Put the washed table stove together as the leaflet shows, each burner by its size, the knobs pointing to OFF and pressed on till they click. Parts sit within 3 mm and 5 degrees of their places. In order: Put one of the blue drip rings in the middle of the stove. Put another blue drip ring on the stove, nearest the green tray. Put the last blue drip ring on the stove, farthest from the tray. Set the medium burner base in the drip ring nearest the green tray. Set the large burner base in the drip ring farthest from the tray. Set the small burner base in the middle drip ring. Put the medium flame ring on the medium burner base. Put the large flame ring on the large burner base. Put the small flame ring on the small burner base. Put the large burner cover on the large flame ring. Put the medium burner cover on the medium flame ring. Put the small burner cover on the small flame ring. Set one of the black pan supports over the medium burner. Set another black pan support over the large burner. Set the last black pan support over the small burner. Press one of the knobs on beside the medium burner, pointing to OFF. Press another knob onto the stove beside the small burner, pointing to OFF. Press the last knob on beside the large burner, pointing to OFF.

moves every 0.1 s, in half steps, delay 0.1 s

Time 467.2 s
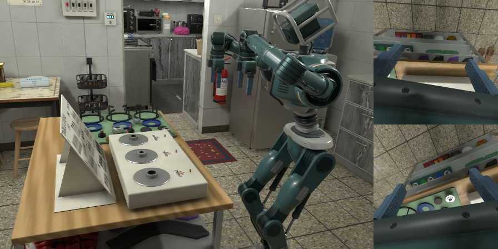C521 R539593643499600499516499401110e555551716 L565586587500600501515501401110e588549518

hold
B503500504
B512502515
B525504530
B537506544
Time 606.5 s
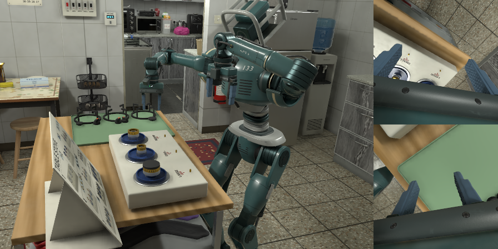C521 R462625632500599487400500496061e479573713 L536586548500600501563501422110e591549500

R491534624510478502500
R491536624508478500500e589518559
R493540620510478502497e584518547
R492542602510480502500e570514536
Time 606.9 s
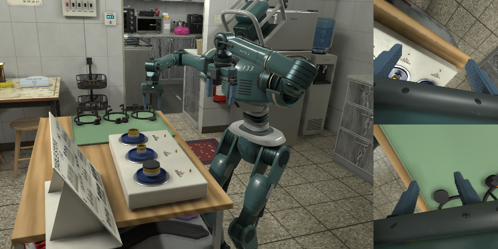C521 R460633659501600494402500480061e497577728 L536586548500600501563501422110e591549500

R492546582507484502500
R496544551504488502500
R499536525504492502500
R498520507
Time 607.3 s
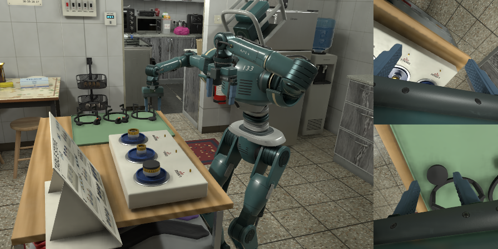C521 R459642677500600499405500468058e509578733 L536586548500600501563501422110e590549500

hold
hold
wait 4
R499500499
hold
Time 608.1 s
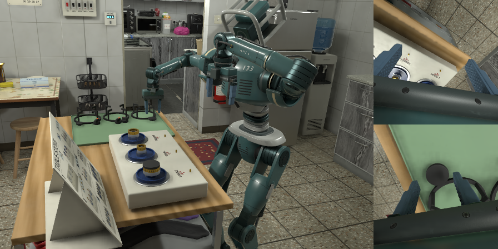C521 R459645678500600500406500466058e509578733 L536586548500600501563501422110e590549500

hold
hold
R500512503
R498524504
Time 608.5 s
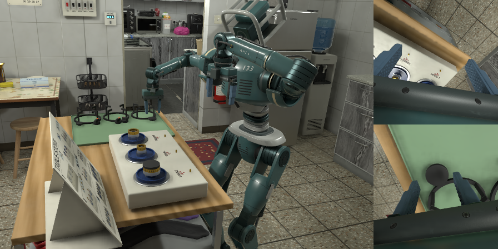C521 R459645678500600500406500466058e509578733 L536586548500600501563501422110e590549500

R497532506
R497534506
R498530504
R499522501
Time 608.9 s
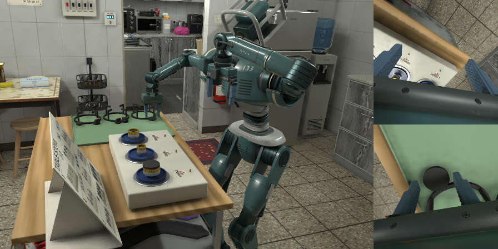C521 R458652679500600500406500466058e507577732 L536586548500600501563501422110e590549500

R500512500
hold
hold
R500500500499500499479
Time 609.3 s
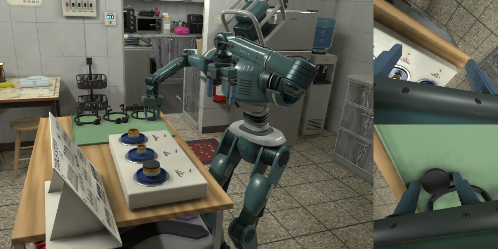C521 R458654679500600500406500466058e507577732 L536586548500600501563501422110e590549500

hold
hold
hold
hold
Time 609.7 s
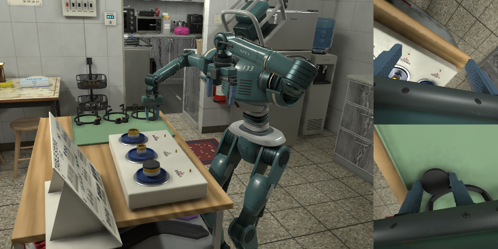C521 R458654679500600499406500466046e507577732 L536586548500600501563501422110e590549500

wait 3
R500480494
R498460483e499508499
R496450455
R494450423
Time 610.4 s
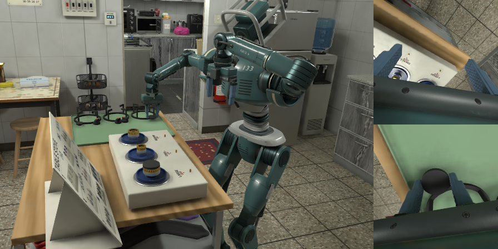C521 R458650677500600499406500466046e507578732 L536586548500600501563501422110e590549500

R490454399503500500500
R489460384
R488464377
R488466374
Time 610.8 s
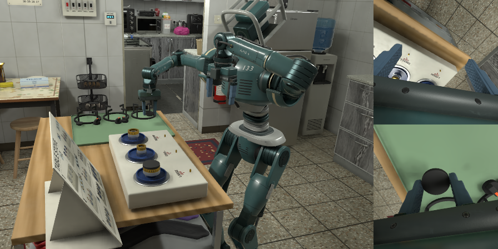C521 R456640657500600501406500466046e490576723 L536586548500600501563501422110e590549500

R489466375
R489466375e424474396
R488468377
R488468377
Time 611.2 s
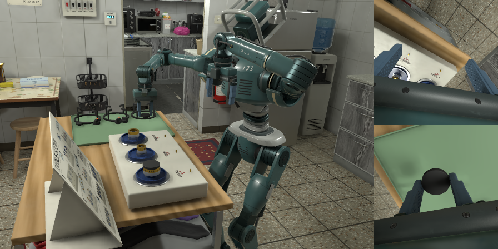C521 R454633629501600501406501466046e471571702 L536586548500600501563501422110e590549500

R489468375
R488466374
R488468377
R488472377e488482377
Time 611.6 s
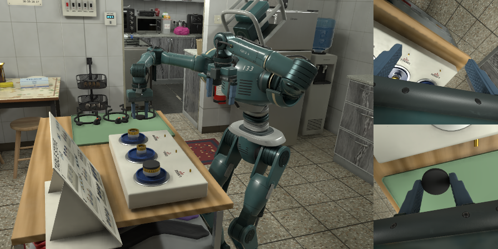C521 R451626602501600501406501467046e461567677 L536586548500600501563501422110e590549500

R489482389e497486387
R491490406e504494402
R493502432e506502431
R495512457e505504456
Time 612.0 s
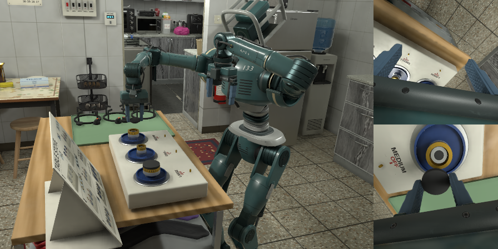C521 R449621578501600501406501467046e460564652 L536586548500600501563501422110e590549500

R496520482
R497522494
R499514499
hold
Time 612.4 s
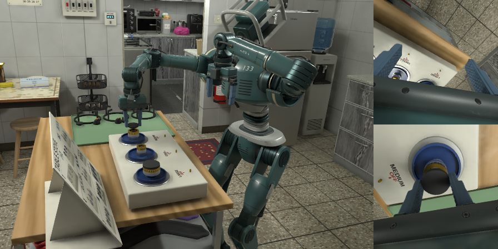C521 R449624572501600500406501466046e460565646 L536586548500600501563501422110e590549500

hold
R499500501
R499504501
R501508501
R501510501
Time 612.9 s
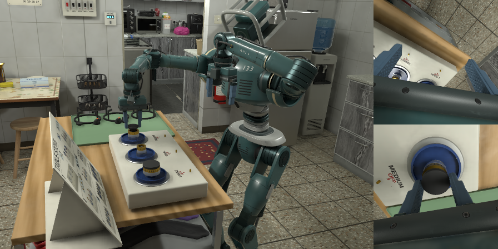C521 R449625572500600500406500466046e460566646 L536586548500600501563501422110e590549500

R500510500
R500510500
R500510500
hold
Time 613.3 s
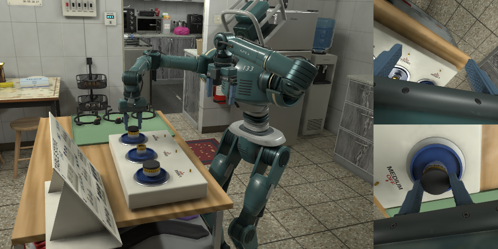C521 R449628572500600500406500466046e460567646 L536586548500600501563501422110e590549500

R500502500
hold
hold
R500500500500500500514
hold
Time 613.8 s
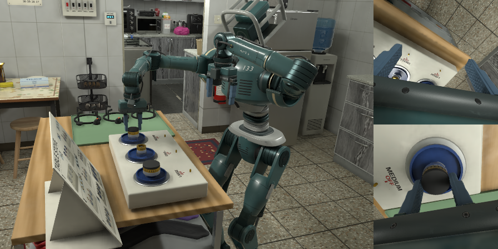C521 R449629572500600500406500466046e460567646 L536586548500600501563501422110e590549500

hold
hold
hold
hold
R496482504499506499500
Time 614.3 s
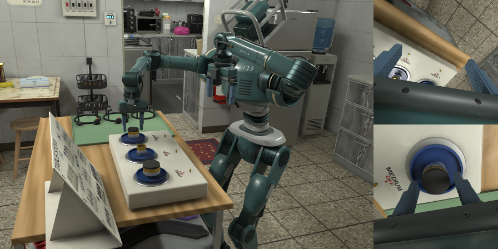C521 R449629572500600500406500466060e460567646 L536586548500600501563501422110e590549500

R488468511496516498500
R468470527487530498500
R446484545482544498496
R428496560476556498500
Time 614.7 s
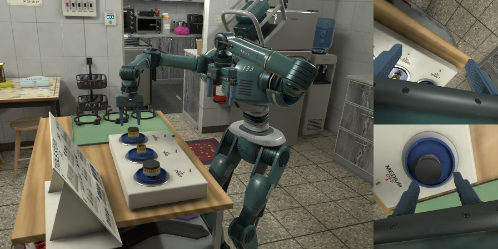C521 R444623576501600493402500482060e460566651 L536586548500600501563501422110e590549500

R419506569473562501495
R415512573474564505500
R412514573476566506497
R409516575479568509500
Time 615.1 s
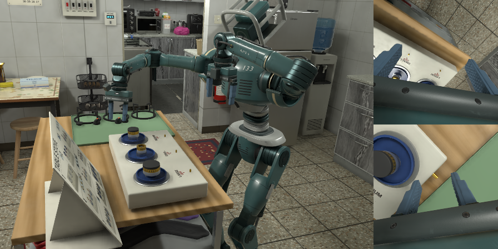C521 R426625591492597476404500529049e460569672 L536586548500600501563501422110e591549500

R410516577481566512496e517508564
R409516578483564514500e517506556
R404514582484566515500e516508546
R406516584488568517500e511508529
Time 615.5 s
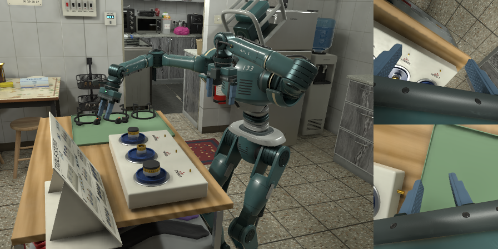C521 R406628608470591471430500571045e463572686 L536586548500600501563501422110e590549500

R406516587491568517500e505504514
R406514587494568517500e500508503
R407516588497568517497e495510489
R408520590500570517500e489508474
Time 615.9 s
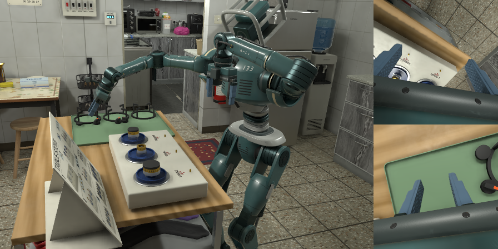C521 R386631627448585486474500596043e464573690 L536586548500600501563501422110e591549500

R413522588501568516500
R426530579502560514500
R442534564503552511500
R465536539503536509500
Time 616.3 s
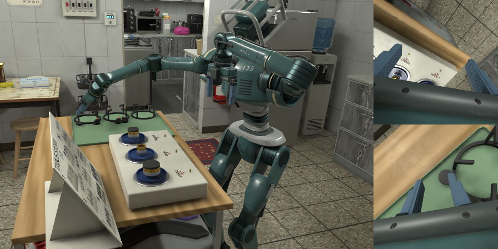C521 R368637645439579513521500598042e462576682 L536586548500600501563501422110e590549500

R484532518503522506500
R496520504
R500506500
hold
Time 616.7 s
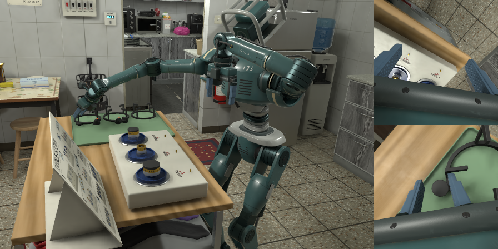C521 R364642649439576522534500594042e460580674 L536586548500600501563501422110e590549500

hold
R500512497
R500526497501502499500
R500534500
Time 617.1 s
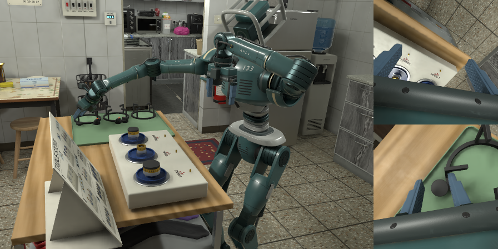C521 R365644649440576523535500594042e460581674 L536586548500600501563501422110e590549500

R500534500
R500530500
R501524499
R500512500
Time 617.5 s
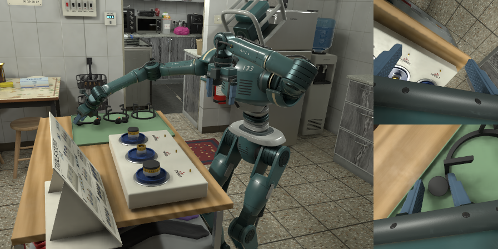C521 R365651649440577523535499594042e460584671 L536586548500600501563501422110e590549500

hold
hold
R500504500500500500484
hold
hold
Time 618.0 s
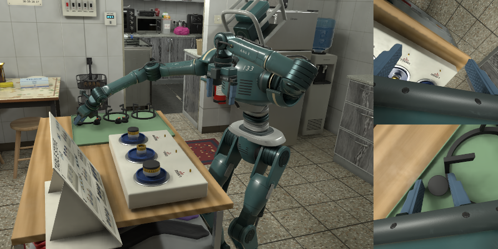C521 R365652649440576523535499594042e460585670 L536586548500600501563501422110e590549500

hold
hold
hold
R503484494499498499500 L516500488
R510464488497496500500 L535500473
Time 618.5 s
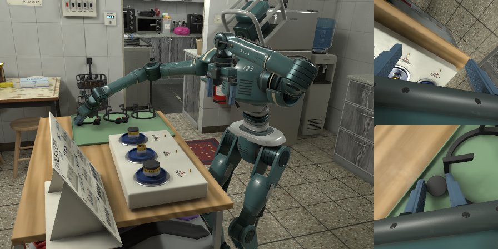C521 R365652649440576523535499594035e460585670 L537586548500600501563501422110e590549500

R529450467500494503500 L558500456
R551452441501492501500 L575500445
R566458418501490501500 L584500437
R575464407500488503500e498472504 L587500437499500499500
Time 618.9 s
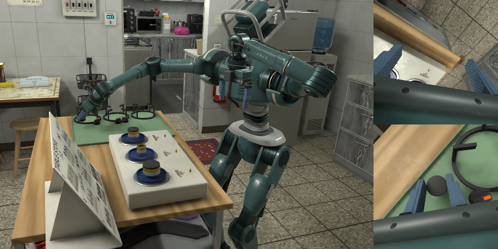C521 R373642639438576520530499595035e460580676 L550586538499600501563501422110e605553497

R580470402501488504500 L584500440
R582474400500488503500 L576498444
R582476400501488501500 L558500456
R582474400501488501500 L539500471
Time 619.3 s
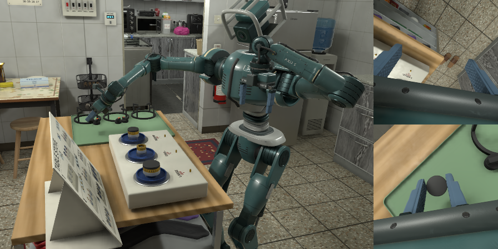C521 R390635618434574514521500598035e460575676 L567586526499600500563501422110e628560497

R580476402500488500500e493486455 L519500485e520506506
R582474400500488500500e494484448 Le508500503
R580474402500488500500e496486438
R583476402500488500500e499492435
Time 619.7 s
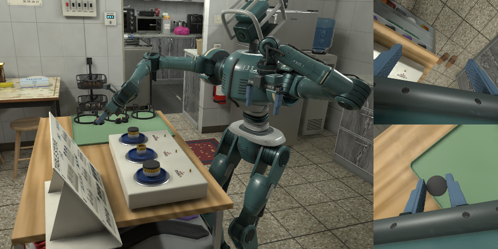C521 R408630597433573509512499599035e459573666 L571586523500600500563500422110e634562499

R580474402500488500500e503488431 L500500500
R582476403500486500500e506490425
R583476402500486497500e511490424
R582476400500488497500e516488418 L500500500500502500500
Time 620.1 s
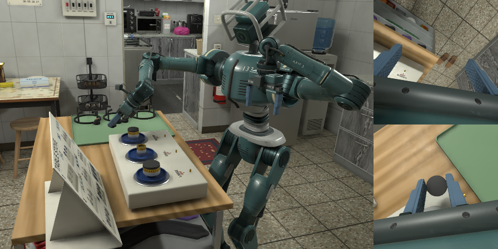C521 R426624576432573502502499600035e459571651 L571585523500600500563500422110e634562499

R580478402500488497500e524490411
R580474402499488499500
R583476402499488499500
R582480406500488497500
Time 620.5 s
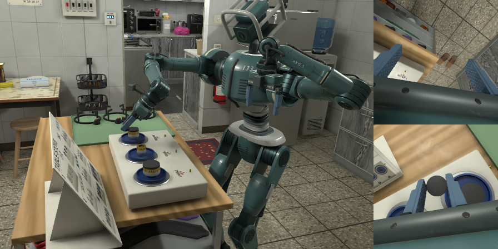C521 R444619554434575496493500600035e464568632 L571586523500600500562500422110e634562499

R573490414500488497500
R561498428500490497500
R542506449500492497500
R528514465499494499500
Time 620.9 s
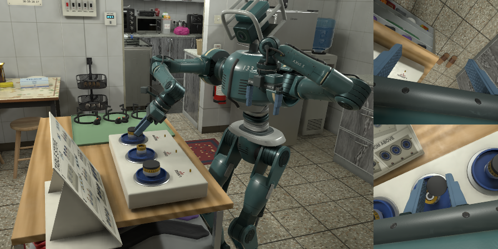C521 R459617537436576491486499599035e473568615 L571586523500600500562500422110e634562499

R513520485
R506522494
hold
R500504500
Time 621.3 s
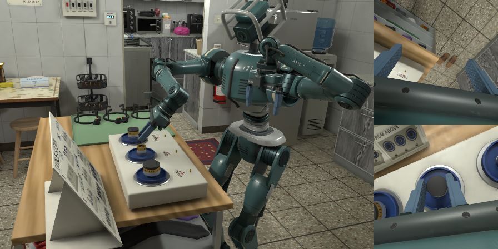C521 R462622534436576490484500599035e476571611 L571586523500600500562500422110e634562499

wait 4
R500502497
R499506496
R499510496
R500510497
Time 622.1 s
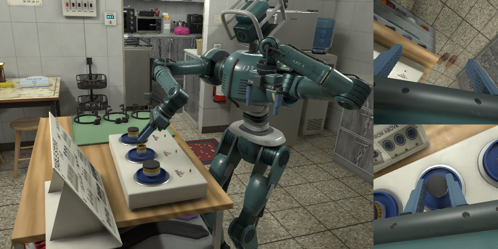C521 R462622533436576490484500599035e476571611 L571586523500600500562500422110e634562499

R499508499
R500508500
R500510500
R500510500
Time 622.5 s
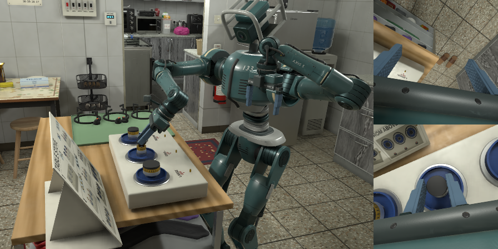C521 R461624533436576490484500599035e477572611 L571586523500600500562500422110e634562499

R500510500
R500508500
hold
R500500500
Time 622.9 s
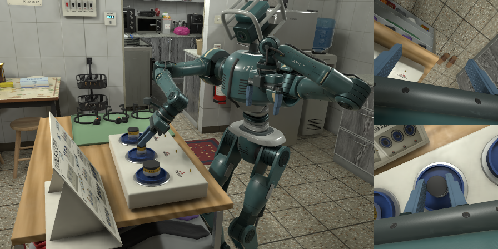C521 R462626533436576490484500599035e477573610 L571586523500600500562500422110e634562499

R500500500
hold
R500500500500500500510
R500500500500500500508
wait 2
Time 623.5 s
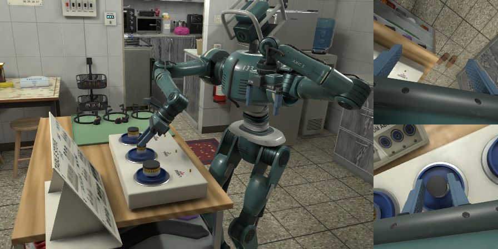C521 R461627533436576490484500599043e477574610 L571586523500600500562500422110e634562499

hold
hold
R498482507500498497500
R494466520502494496500
R485464548502490496500
